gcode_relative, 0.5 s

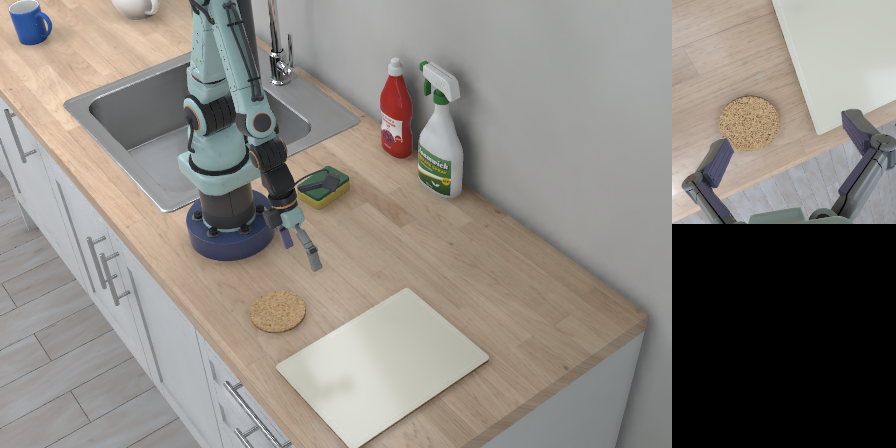R 281 -11 1052, 26 6 -97, 96 -8 25, 91. Camera 1222 -557 2073, -63 41 -66, 59 81 -6

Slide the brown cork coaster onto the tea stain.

M2
